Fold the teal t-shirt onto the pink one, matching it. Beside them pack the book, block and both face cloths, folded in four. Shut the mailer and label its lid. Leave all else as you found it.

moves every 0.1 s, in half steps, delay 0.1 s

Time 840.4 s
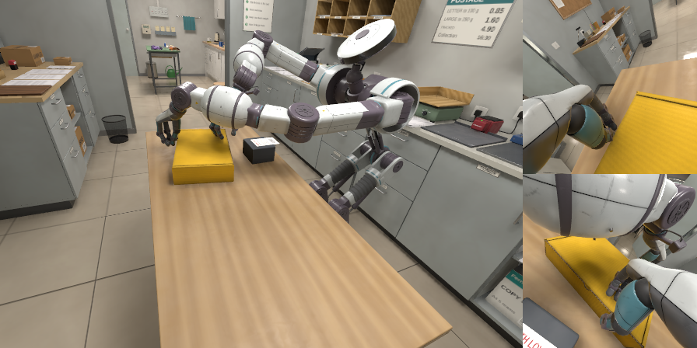C531 R470607512510600502414509449039t521528653i530589654m506587654e502522636 L410617502500600500592499462000t520448652i530435655m506435654e543574468

R502488502i500499501 L490486497
R504472502e504496508 L492472500
R504464500 L494466502
R502474500i500500499 L496474500
hold
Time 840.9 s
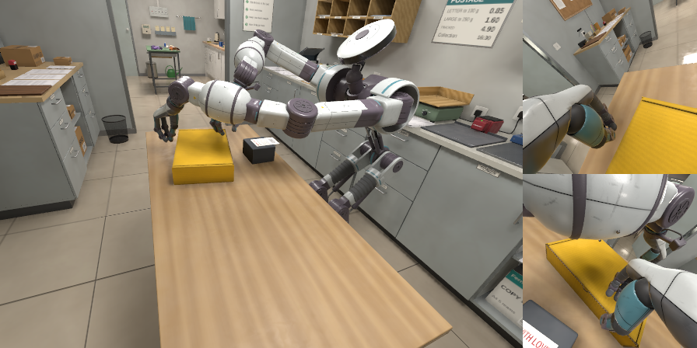C531 R471602512510600502414509449039t521528653i530588655m506588654e503521637 L408611502500600500592500462000t520448653i530435655m506435654e542570471

hold
hold
hold
Lt501499499
R500496500e502492496 L502496500
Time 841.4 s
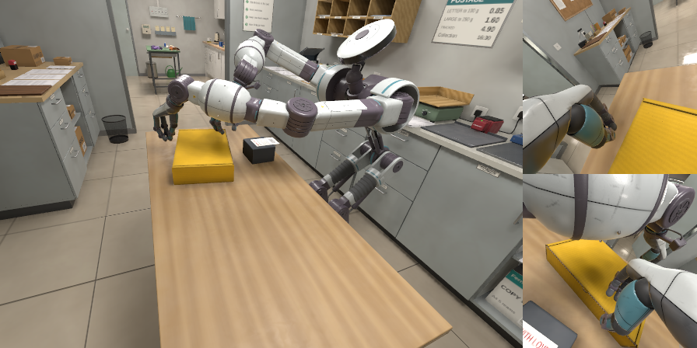C531 R471601512510600502414509449039t521528653i530588654m506588654e503520637 L408611502500600500592500462000t520448653i530435655m506435654e541570472

R500488500e510466493 L502486500e502500502
R500476500e519442489 L500474498e501496512
R502464500e521432489 L500464500500500502500e499488518
R502454500e521428489 L502456502e501478520
R500446500e521428491 L502450502t501498500e499468524
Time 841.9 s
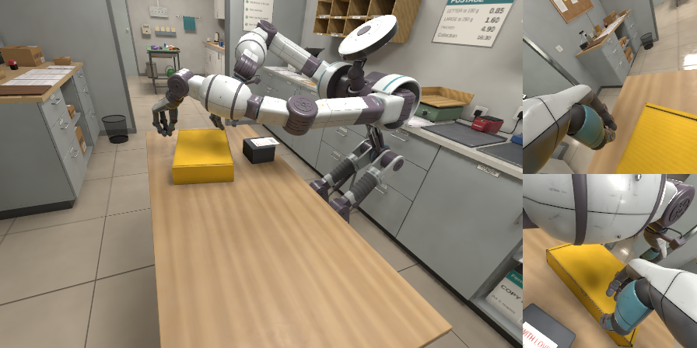C531 R471596512510599502414509449039t521528653i530588654m506588654e506510636 L408605501500600500592500462000t520449652i530435655m506436654e542568474

R500448502e514440495 L500448500e499460524
R500454500e508454498 L500452500e499458522
R500454500e506460500 L500454502e499456520
R500454500e504464502 L498456500e499458520
R500458500e504466502 L500456500e499460518
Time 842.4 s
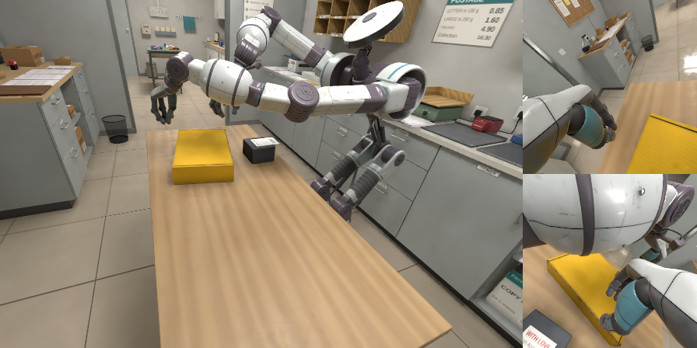C531 R471581512510600502414509449039t521528653i530588654m506588654e510494635 L408590501499600500592501462000t520449653i530435655m506436654e542558479

R500462500e502466500 L500460502e501460516
R500460500e504466500 L500460500e501456516
R500460500e504466502 L500460500e501458518
R500460500e502468502 L500462500e501458518
R500460500500500502500e502468502 L500460502e501454518
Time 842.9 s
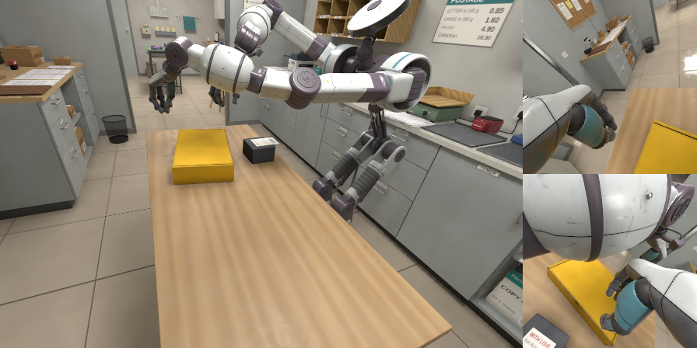C531 R471570512510600502414509449039t521528653i530588654m506588654e511485635 L408578501499600500592501462000t520449653i530435655m506436654e542546484

R500462500e504466502 L500462500e503452518
R500462500e504466502 L500460500e503452522
R500462500e502470502 L500462500e503450524
R500462500e502470502 L500462502e503446526
R500464500e502470502 L500462498e502438530
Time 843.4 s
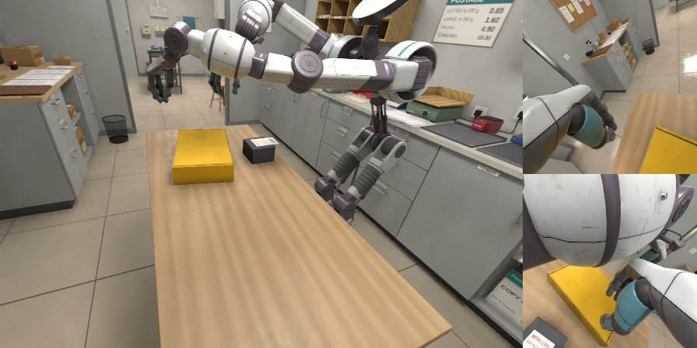C531 R471559512509600502414509449039t521528653i530588654m506588654e512476635 L408568501499600500592501462000t520449653i530435655m506436654e542533490

R500464500e502472502 L498464500e502424540
R500468500e502476502 L500456502498500502500e504430534
R500476500e500478500 L504434504498500504500e508414537
R498482498500500498500e502478498 L504428502498500506500e512402539
R500496500e500490498 L504450502
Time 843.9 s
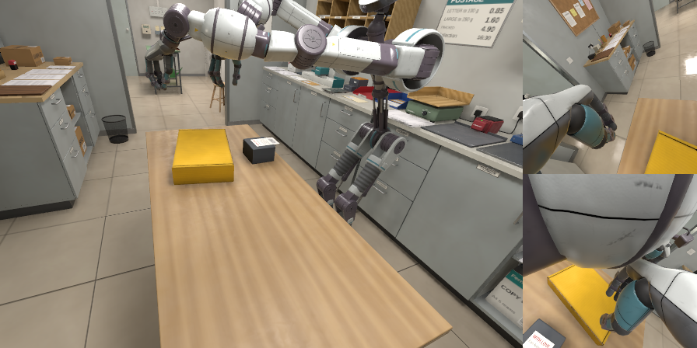C531 R471551512509600502414509449039t521528653i530588654m506588654e512469635 L408556501498600499592502462000t520449653i530435655m506436654e543514499

R502508500e498504500 L502488500e502486506
hold
hold
hold
R504498502
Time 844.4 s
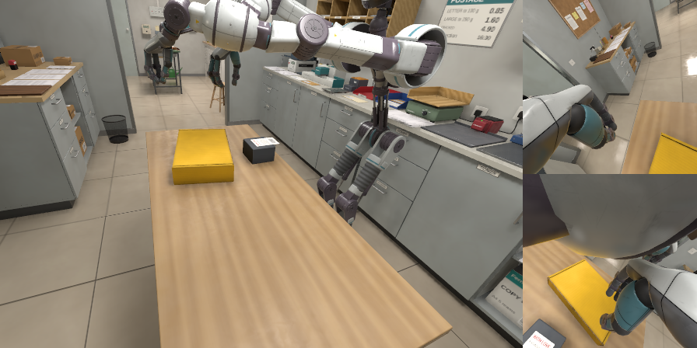C531 R470552512510599502414510449039t521528653i530588654m506588654e512468635 L408550501496600499592503462000t520449653i530435655m506436654e544505502

R502496502t500501500i500501500 L502492494500500502500e501520480
R498498506t500501500i500499500 L507492484500498504500e508564434
R494502508t500501500e497514516 L517506481e517594409
R492500508500498500500t500499500e495522518 L523508481502498502500e521580419
R493502510500498500500t500499500e495520518 L525510483504498502500e522558435
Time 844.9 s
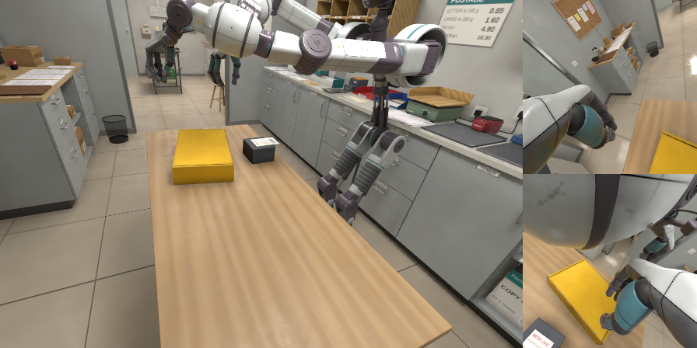C531 R470552513510599502414510449038t521529653i530587654m506588654e512469637 L411550499494600498593504463000t520449653i530435655m506436654e546517491

R493492514e499510518 L523496487504498504500
R497496514t500501500e499510516 L525498487504498504500
R493504520500498502500t500502499e499516524 L540508472504496504500t501500500i500501500m500499500
R482500527498496502500t500506499i500498500m500499500 L557508455506494508500t501501500i500499500m500498500
R478498529498496502500t500501500i500499500 L569510450507494510500t501506500i500495500m500494500
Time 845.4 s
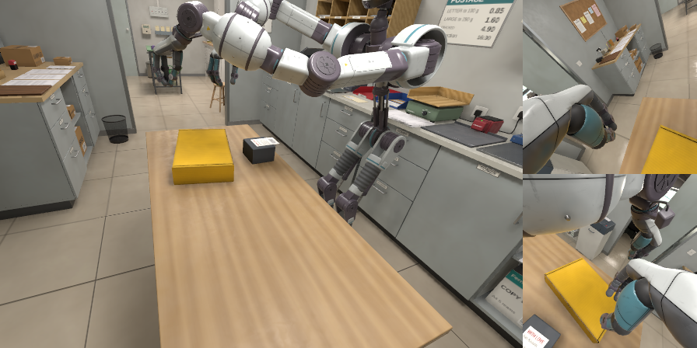C531 R468552518509600501415508448037t521530653i530587654m506588654e511474641 L419551494490599500594510466000t520449653i530434655m506435654e553532474

R480500529500496502500t500503500i500498500 L575514452505494510500t501503500i500498500m500498500
R482498531498496502500t500498501i500501501 L574512460505494510500t501505500i500495500m500496500
R480498531498496502500t500501500i500500501 L574512466507494510500t501502501i500498500
R478502531498496502500t501507499i500495499m500497500 L574516470505494510500t500504501i500496500m500495501
R478500529500496502500t500501500i500497499m500498500 L572518472505494510500t500502500i500498500m500498500
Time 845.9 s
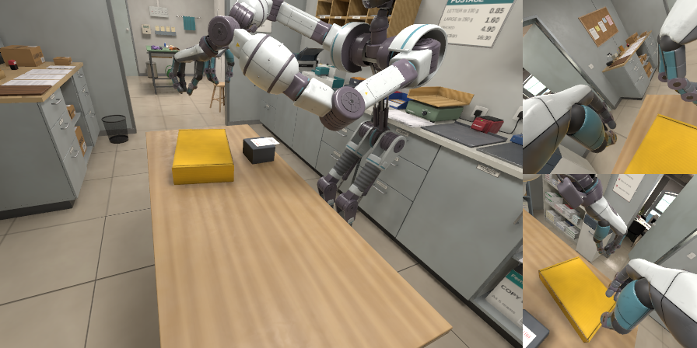C531 R463551525507600500417506444034t521532653i530586655m506587654e512476650 L437554483479598504594521472005t521455653i530430655m506430654e572554452

R480500527500496504500t500501500i500497499m501500500 L571518476507494510500t500503500i500497500m500497500
R483500523498494504500t499497501i500501501m500500501 L573520480507492510500t500501500i500499500m500499500e577552454
R481500523498494502500t500499500 L575520484505492516500t500503500i500497500m500497500
R479498525498496502500t500506499i500497500m500497500 L579524490505492524500t500501500i500499500m500499500
R479500523498496504500t500501500i500498500e503516522 L582526495504492528500t500503500i500497500m500497500
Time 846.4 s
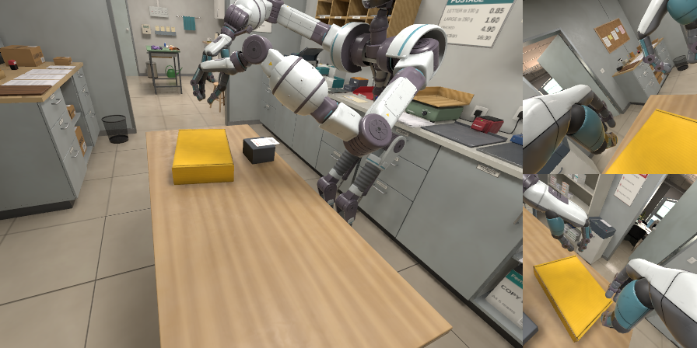C531 R457552533504600499420503440030t522534653i530583655m506585655e514478656 L458559478464593506591536481013t521459653i530426655m506425654e593571439

R479500523498494504500t500502499i500497499 L586528497502492530500t500501500i500499500m500499500
R477500523498494504500t501509498i500493498m500496499 L588532499502492530500t500504500i500496500m500497500
R477502521498496504500t500500501i500498500m500498500 L590536501504492530500t500501500i500499500m500499500
R477502521500496502500t500498501i500501501 L588536505504492530500t501504500i500496500m500496500
R479500517500494502500t499495501i500504501 L586538507504492530500t501501500i500499500m500499500e625574527
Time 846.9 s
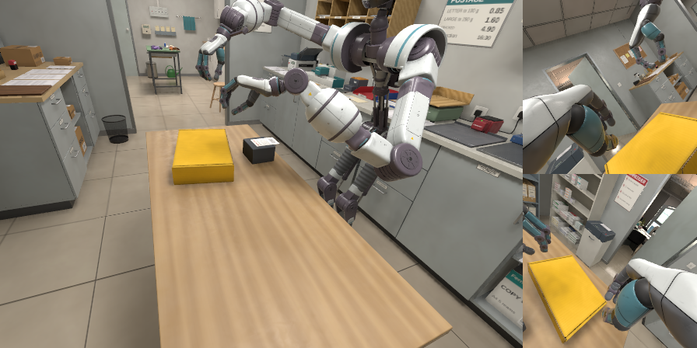C531 R450552539501600497423499437019t522539653i530578654m506580654e515482662 L481567477439579506578561489019t521462653i530422655m506422654e625592436

R479500515498494504500t499501500i500499500m500497500 L584540509502490530500t500504500i500496500m500497500e627554519
R479502517498496504500t500507499i500496499m500498499 L585542513502490530500t500501500i500499500m500499500e631538518
R481498515498496504500t500499500i500501500m499500500 L583540521502492530500t500504500i500497500m500496500e624540535
R483500511498494504500t500500501i500499500m500498500 L579542525504492530500t500501500i499500500m500499500e617554561
R485502509t500501501i500497501m500496501 L576544532503492526500t500504500i500497500m500497500e607564588
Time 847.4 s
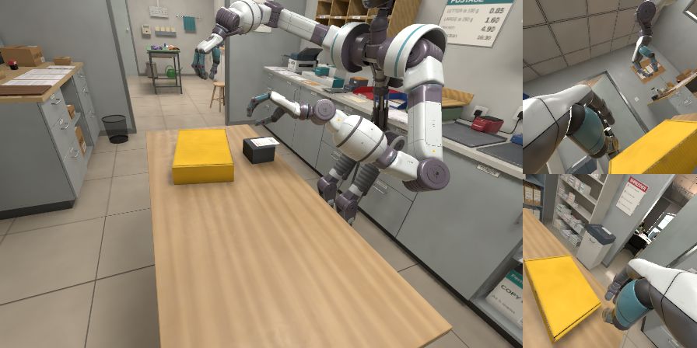C531 R445552543498600495426495433019t521539653i530578654m506579654e515484665 L503576481419559502559581497027t521466653i530418655m506418654e660607442

R485502509500498502500t500504500i500497500 L574544538499492520500t500501500i500499500m500499500
R488498507500498504500t500502500i500498500m500499500 L572542542499492516500t500503500i500496500m500497500
R490504507500498504500t501510497i500495498m500497498 L573548548499492514500t500501500i500499500m500499500
R490502507500498502500t500502500i500499500m500497500 L571548552499492514500t500503500i500497500m500497500
R490500507500498502500t500501500m500499500 L565546552499492514500t500501500i500499500m500499500
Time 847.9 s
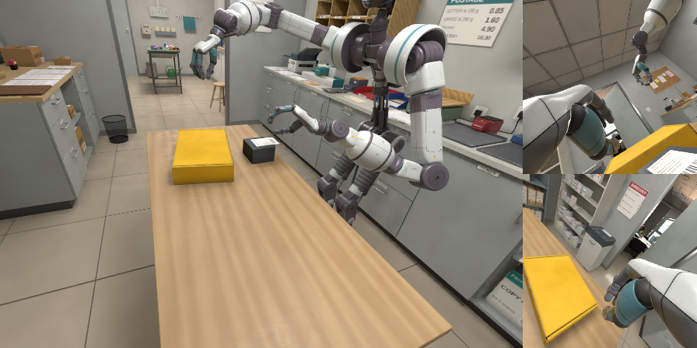C531 R441553545495600495428493431007t522546652i530573654m506574654e516486667 L524586492410544497544590501033t521469653i530415655m506415654e687623472

R492500504498498502500t500508498i500495499m500498499 L553546549499492514500t500503500i500497500m500497500
R494502502498498502500t500499500i500500501m500498500 L543548547499492514500
R496502502500498502500t499499501i500498501m500497501 L532548544499494510500
R496502502t500502500i500498499m500499500 L522546541500494506500
Rt500497501i500499500m500499500 L516546539
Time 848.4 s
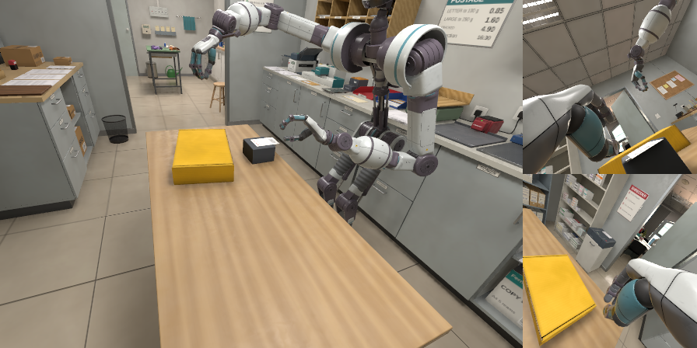C531 R440553546494600494430491430005t522547652i530572655m506571654e516487668 L536596503406534492534594503039t521471653i530412655m506412654e705628514

R498502500t500500501i500497500m500497500 L512546541500496502500
Rt500502501m500496501 L506530528
Ri500495500m500495500 L501514512e503498512
Rt500506498i500497499m500498499 L500502502500500500500e503500478
R500500498t502519493i499488495m500494497 Le506500472
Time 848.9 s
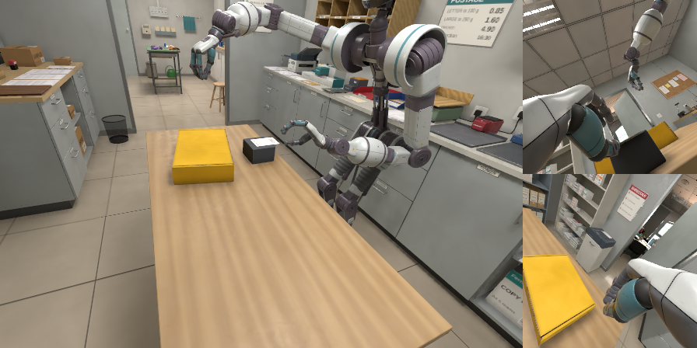C531 R439553546494600494430491430000t522549654i530567655m506566655e516487668 L538604512406532488531595504039t521472653i530412655m506412654e708626534

Rt504531486i499480491m501490495
Rt504530486i499480491 Le501502476
Rt503521491i499485494m500495498
Rt502513494i499490496m500498499 Le501500476
Rt501506497i500495498m499501500
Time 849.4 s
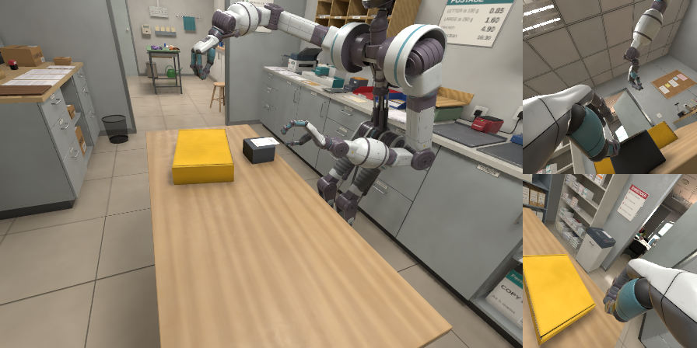C531 R439553546494600494430491430000t521554652i530566654m506562653e516487668 L538604511406532488531595504039t521472653i530412655m506412654e709626528

Rt500498499i501499500m500503501 L500500500e501500478
Rt500497500i501501500 Le501500474
Rm500502501
Rt500501500i500499500 Le501500478
Rt502516494i499490496m500495498 Le502500470
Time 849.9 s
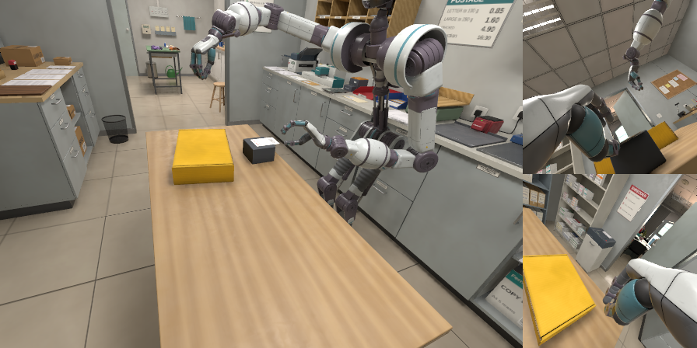C531 R439553546494600494430491429000t520550652i531567654m506565654e516487668 L538604511406532488531595504039t521472653i530412655m506412654e710626522

Rt504529487i499481491m501491495 Le502498470
Rt504527487i499482491m501491495 Le500498472
Rt503518492i497488495m500495498 L500502504
Rt501507497i495498499m500497499 L499516514500498502500e501500486
R498500500t500499500i496502501m500499500 L499524522
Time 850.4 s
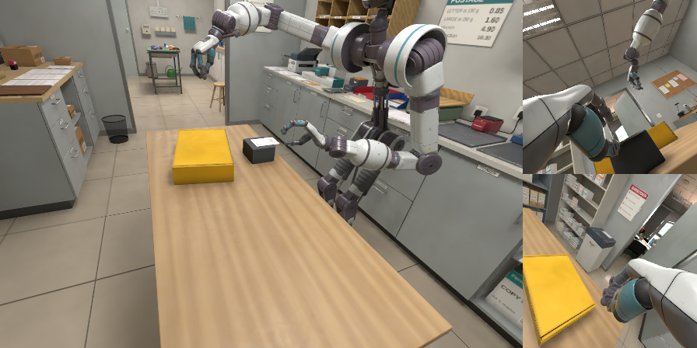C531 R439553546494600494430491429000t520560648i534561652m505564653e516487668 L538605512406532488531595504039t521472653i530412655m506412654e710626515

R498500500t500492502i498504502m500501501 L497524518
Rt500490502i500505502m500502501 L495520512
Rt500490502 L494516506
R498500500m499503501 L496512504498500500500
Rt500497501i499500500m499501500 L498504504
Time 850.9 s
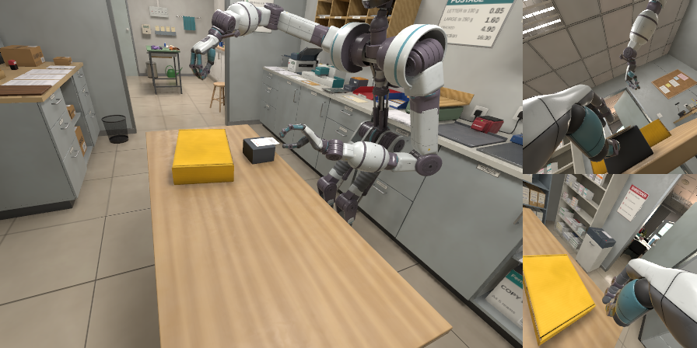C531 R439553546494600494430491429000t519553649i532567655m505565654e516487667 L537610515406531487530595505039t521472653i530412655m506412654e709626514

Rt502515495i499489496m500495498
Rt501492502i499499501m501499501 L500500500
Rt500492503i499502501m501500501
Rt500493503i499502501 L496500498t500498500i500502500m500502500
L484500497t501496500m500501500
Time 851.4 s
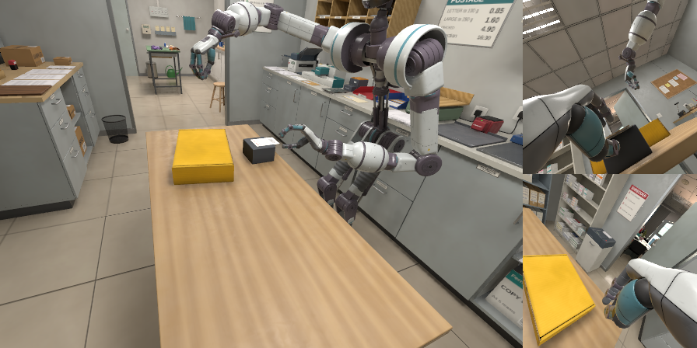C531 R439553546494600494430491429000t520547651i531566655m505565655e516487667 L537611516406531487530595504039t521472653i530412655m506412654e709626513

R500500500t501502501i500499500 L474500497t500499500i500501500
Rt501503500i499499499 L472500496t500497500i500503500m500503500
Rt501504500i499499499 L474500497i500502500m500501500
Rt501504500 L474498497t500501500i500501500
Rt502507498i499494498m500497498 L476498497t500498500i500503500m500502500
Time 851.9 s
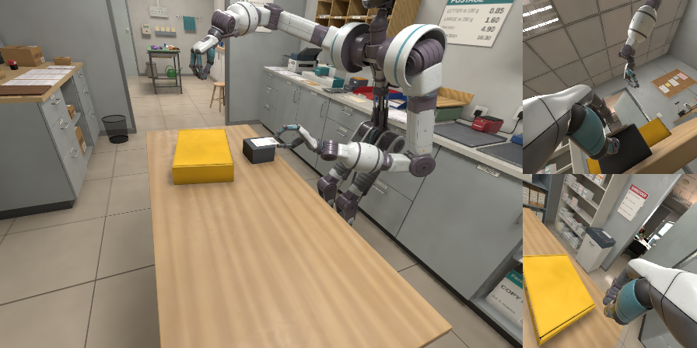C531 R439553546494600494430491430000t520549653i530565655m505565655e516487667 L530611515406531487530595504032t521468653i530416655m506415654e703629514

Rt504521492i499484494m501492496 L480500497t500496500i500505500m500505500
Rt505530486i498478490m501489494 L486500497i500505500
Rt503522490i499484493m501493497 L492500500t500496500m500505500
Rt502513494i498490496m501497499 L498500500t500497499i500503499m500501499
Rt501506497i498495498m501500500 Lt500501500i500501500m500500501
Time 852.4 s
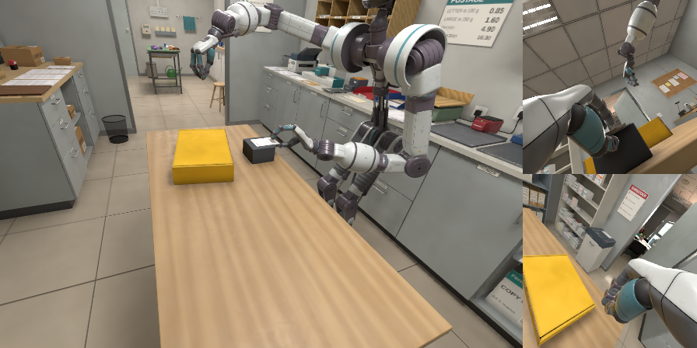C531 R439553546494600494430491429000t521553651i533562654m506561653e516487667 L526611514406531487530595504022t522463653i530421655m506421654e698630515

Rt500499500i498500500m500502501 Lt500498500i500503500m500503500
Rt500497500i500501500m499503501 Li500503500m500504500
Ri500501500 Lt500496500i500505500m500505500
Rm500501500 Lt500496500i500504500m500505500
Rt501509497i499494498m500497499 Li500504500m500505500
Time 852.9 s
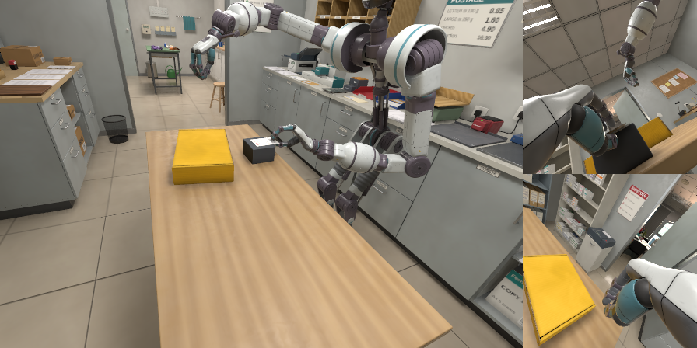C531 R439553546494600494430491430000t520549652i531564654m506564654e516487667 L526611514406531487530595504014t522460653i530426654m506425655e698630515

Rt503522491i499485493m501492496 Lt500497500i500505500m500505500
Rt505531485i499479489m501489494 Lt500497500m500505500
Rt503523490i498485493m501493496 Lt499496500i500505500m500505500
Rt503514494i500490496m500496498 Lt499496500i500505500m500505500
Rt502507497i501495498m500498499 Lt500496500
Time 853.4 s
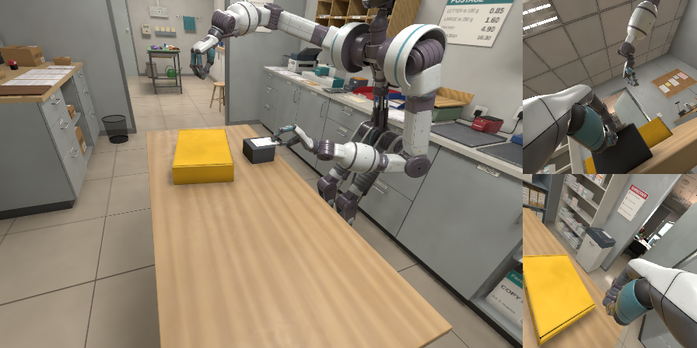C531 R439553546494600494430491430000t520555650i534560653m506562653e516487667 L526611514406531487530595504002t521455653i530433655m506433655e698630515

Rt501498500i497503501m499500500 Lt500496500i500500499m500500499
Rt500493501i498506502m500502501 Lt500498499i500503499m500502499
Rm500502501 Lt501492497i500507497m500504498
Lt501487495i499512496m501507497
Rt501507498i499494498m500498499 Lt502482494i499513495m501507497
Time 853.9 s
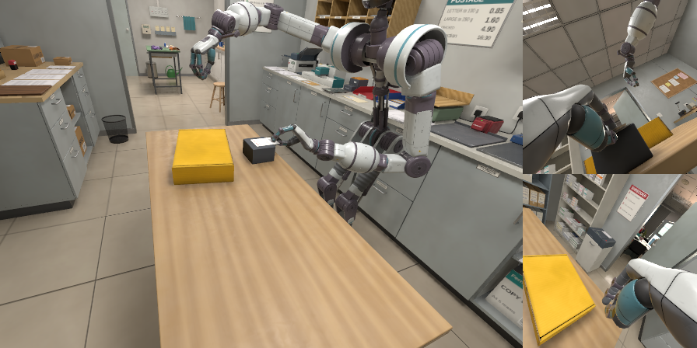C531 R439553546494600494430491430000t519548650i532565655m505564654e516487667 L526611514406530487530595504000t521454653i530435655m505434654e698630515

Rt503522492i499484493m501493496
Rt501492503i499502501m500501501
Rt500492503
Rt500494503m500502501
Rt500500501
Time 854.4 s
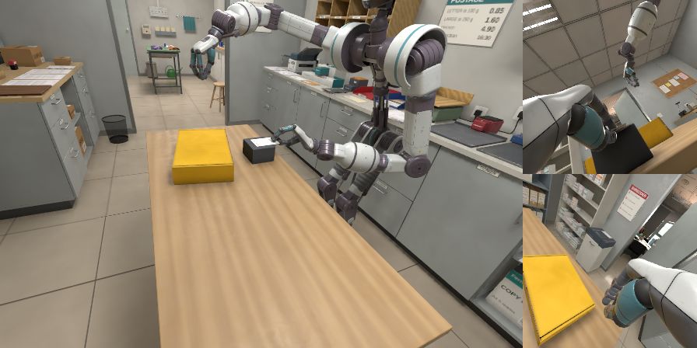C531 R439553546494600494430491430000t520547652i532565655m505564655e516487667 L526610514406530487530595504000t522452653i530435655m506435654e698630515

Le501498486
Rt501503500i500499500 Le500498468
Rt501503500 Le498498458
Rt501503500i500499499 Le497496454
Rt501504499i499496498m500498499 L500500502e495494448
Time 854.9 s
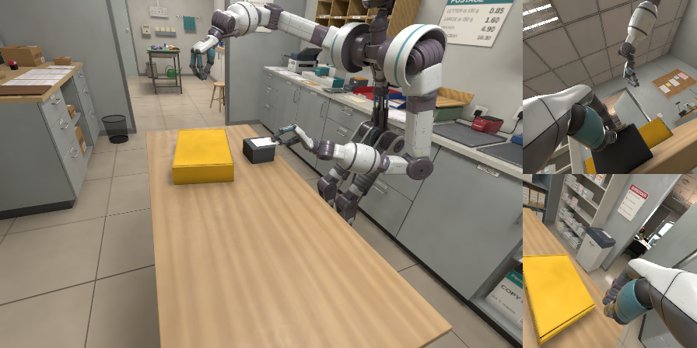C531 R439553546494600494430491429000t521549653i531565655m506565655e516487667 L526611514406530487530595504000t521452653i530435655m506435654e698630509

Rt503518493i498486494m501493496 Le493492442
Rt504528487i498479490m501490494 L500502500e490492435
Rt503519491i500485493m501494497 L500500500500500500500e486488429
Rt502511495i500491496m500498499 Le482486423
Rt501503499i498497499m500500501 Le479482419
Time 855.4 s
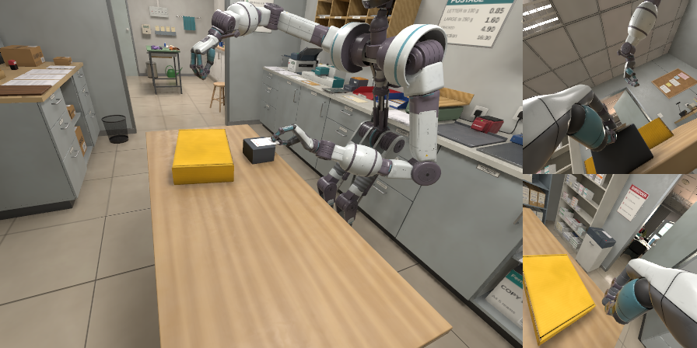C531 R439553546494600494430491430000t521553651i532562654m506561653e516487667 L526610514406530486530595504000t521452653i530435655m506435654e696628492

Rt500497501i498501501m499502502 Le475480418
Rt500497500m500502501 L498498500500500498500e476480431
Rt500498500 L498496500502500492500e490492473
Rt501501499i500499499 L496490498505500488500
Rt502516494i500490495m500495497 L496486498507500486500
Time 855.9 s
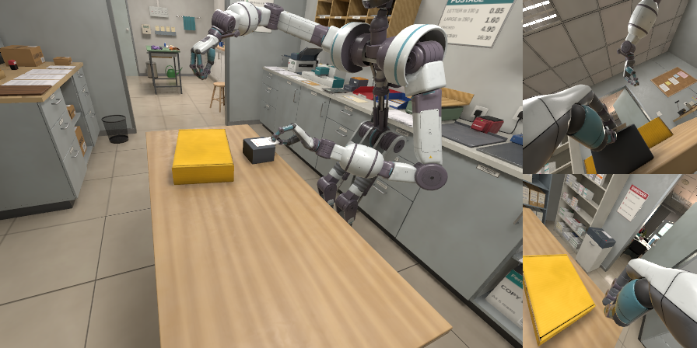C531 R439553546494600494430491430000t520548652i531564655m506563654e516487667 L526610514406532487532595505000t522452653i530435654m506435654e690623475

Rt504529487i499481490m501491495 L496484498505500486500
Rm501491495 L496486498505500488500
Rt504519492i502486494m500494497 L496484498505500488500e494502504
Rt504512495i505491497m500497499 L496484498505500488500
Rt503504498i504496499m500499500 L496482500505500490500
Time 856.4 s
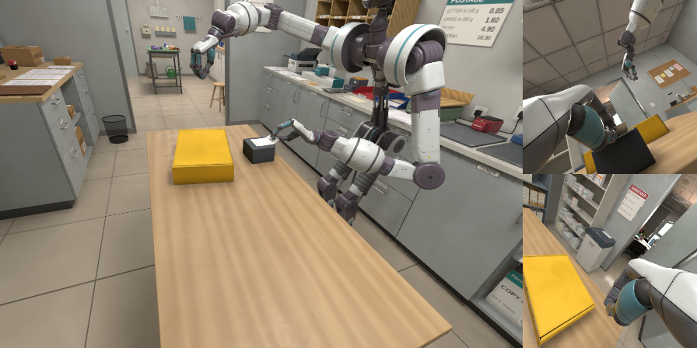C531 R439553546494600494430491430000t518552650i527563654m506561653e516487667 L526607514411544489543590510000t522451653i530435654m506437654e691625479

Rt500496501i499502501m500502501 L494484498505500490500
Rt500494501i500503501m500502501 L494484498505500490500
Rt500496501 L494484498503500490500
Rt501500500i499500500 L494484498503500490500e475494475
Rt502516495i498489496m500495498 L494482498505500490500
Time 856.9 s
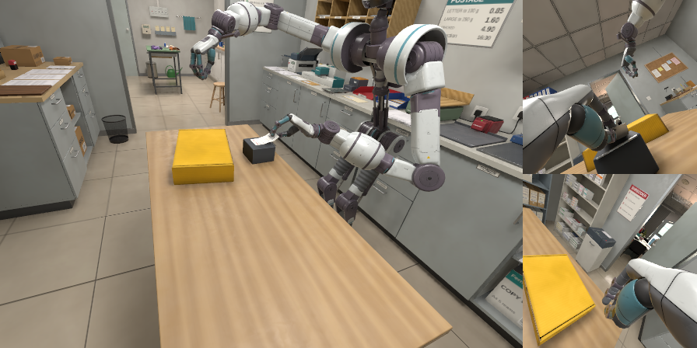C531 R439553546494600494430491430000t520547651i532565655m506564654e516487667 L524603513416553491552584513000t522451653i530436654m506436654e684623471

Rt504529488i497480491m501491495 L494484498504500492500
Rt505530486i498479489m501490494 L496490498
Rt504521490i499485492m501493496 L498498498500500498500
Rt503513494i500490495m500496498
Rt501506497i498495498m500499499
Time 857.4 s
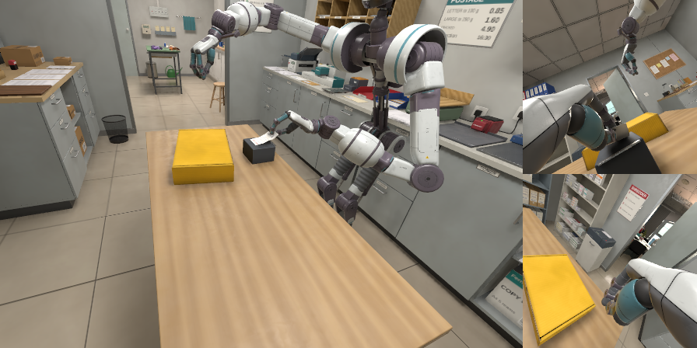C531 R439553546494600494430491430000t520556649i535559652m506562653e516487667 L523600513419558492556581515000t522451653i530436654m506436654e680622467

Rt500497500i496504501m500501500 L500496500
Rt500491502i498505502m500502501 L500486500
Ri500504502 L498478500
L494476498
Rt501507498i499494498m500498499 L490474497500500498500
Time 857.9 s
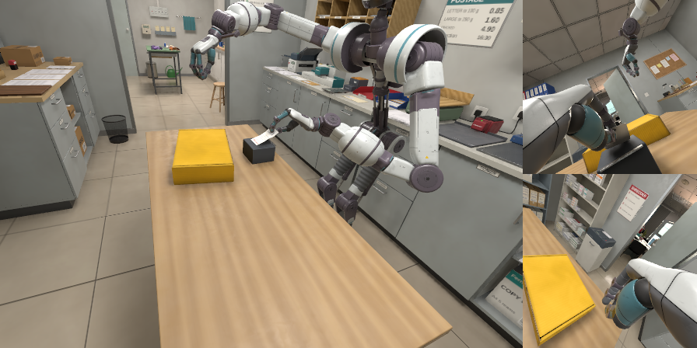C531 R439553546494600494430491430000t519548650i532566655m505564654e516487667 L523597513419558492556581515000t522451653i530436654m506436654e678621465

Rt503522492i498484493m500493496 L488476495
Rt505533485i498478488m501489494 L488476493
Rt504525489i497483491m501492496 L488478493
Rt504516493i500488494m501495497 L486478495502500498500e476498493
Rt505508497i505491497m501497499 L482478493
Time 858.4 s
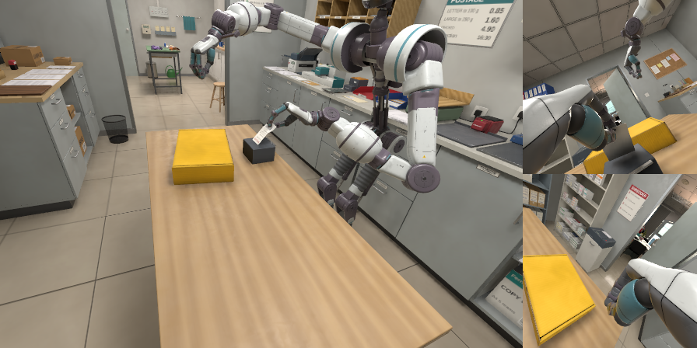C531 R439553546494600494430491430000t516555648i526563653m504562653e516487667 L520591512419558492557581515000t522451653i530436654m506436654e671620461

Rt503501499i504496499m501499500 L480476491500502500500
Rt500493501i499503501m500502501 L476478491
Rt500491502i499504502m500502501 L473480488500502500500
L471484488500504500500
Rt501498501i499500500 L467488486
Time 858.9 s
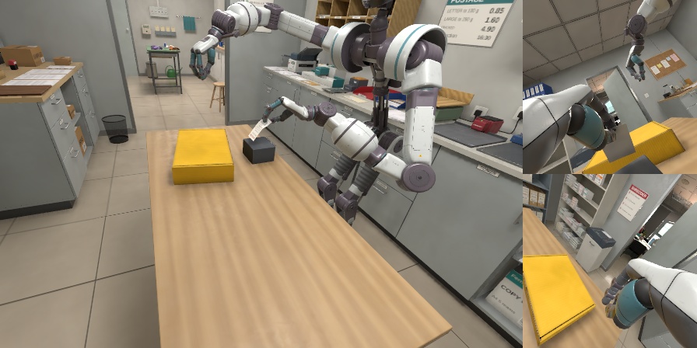C531 R439553546494600494430491430000t519550649i532565655m505564654e516487667 L514586509420559493558580515000t522451653i530436654m506436654e663618457

Rt502515495i498488495m501495497 L461490486500504500500e467492488
Rt504529489i497480490m501490495 L453492483500504500500
Rt505530486i498480489m501490494 L445494481500504500500
Rt504520491i498486493m501494497 L439496478500506500500
Rt503511495i499491496m501496498 L433496476502506498500e449480479
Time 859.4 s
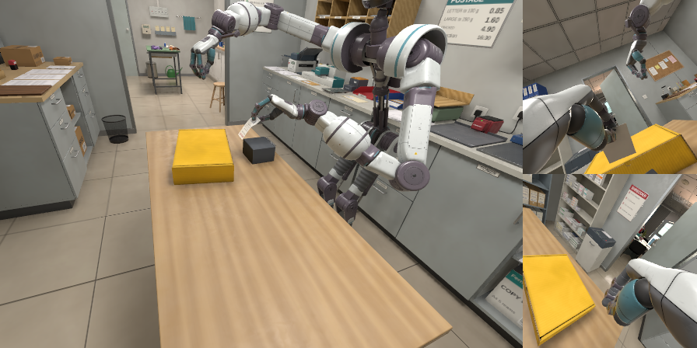C531 R439553546494600494430491430000t518556648i530561653m504562653e516487667 L501583505420559496559580512000t522451653i530436654m506436654e653614453

Rt502504498i499496498m501499499 L431496476502506498500e447480485
Rt500495501i497505502m500501500 L431496478500506500500e449478483
Rt500489503i499507503m500502501 L433496478500504500500e448462467
L439498478500504500500e448454461
Rt500491503m500502501 L443498479500506500500e452450459
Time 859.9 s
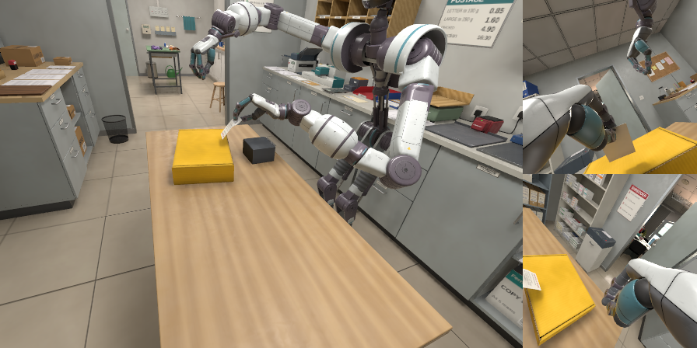C531 R439553546494600494430491430000t519553649i533564655m504564654e516487667 L482582499420560501560580510000t522451653i530436654m506436654e638607447

Rt501505499i499494498m501498499 L447500483e458458468
Rt503522492i498484493m501493496 L451500485e461466482
Rt505533485i498478488m501488494 L455502487500502500500e463468484
Rt504524489i497483491m501491496 L455502487e465468484
Rt504515494i500489495m502495498 L457504486500502500500t501485494m500504498e466478492
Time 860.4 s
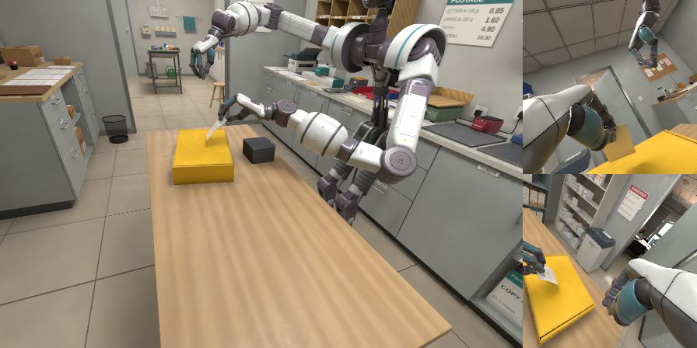C531 R439553546494600494430491430000t516556648i527562653m503562653e516487667 L468583495420560503560580508000t522451653i530436654m506436654e626597440

Rt506508497i506492498m502497499 L457504486e470484500
Rt504501499i505497499m501499499 L459508488500502498500e468478496
Rt501493502i500504502m500501501 L459504490e468472492
Rt500491502i500506502m500502501 L462508492500502500500e470478496
Ri500504502 L465508490e472478494
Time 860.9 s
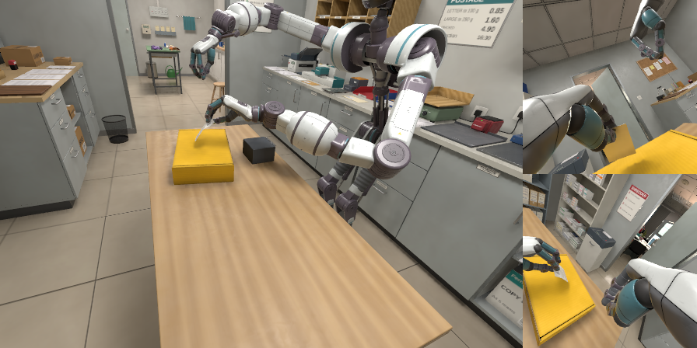C531 R439553546494600494430491430000t519553649i533563655m505564655e516487667 L457584492420560504561579507000t521451652i530436654m506435654e617590438

Rt501498501i499500500m500500499 L467510490500502500500e474476495
Rt503515495i498488495m501495497 L470506492e478484499
Rt505529489i497479490m501490495 L484504495
Rt505529486i498480489m501490495 L496504500
Rt505520491i502485493m501493497
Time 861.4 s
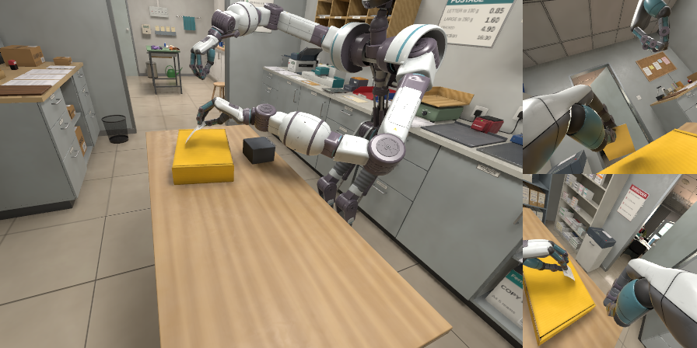C531 R439553546494600494430491430000t516554649i525563654m504562653e516487667 L450587490420560505561579507000t521451652i530436654m506435654e611586438

Rt505513494i506489495m501496498
Rt503505498i503494498m501499500 L502502500502500500500
Rt501496501i498503502m501501501 L504508500506498500500
Rt500490503i499506503m500503502 L506512502510496503500
Rm500502501 L506514502510494503500
